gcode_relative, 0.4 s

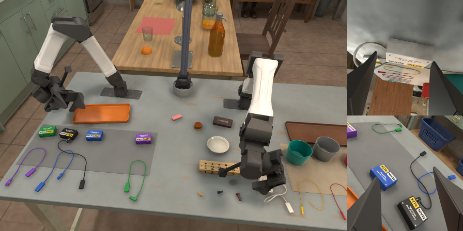R 316 -388 124, 70 67 -26, 68 -49 55, 75. L 489 329 28, 5 61 -79, -100 7 -2, 75. Camera 975 104 755, -72 -11 -69, -15 99 0

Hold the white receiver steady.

T2 G91 G1 X1.4 Y10.1 Z-14.0
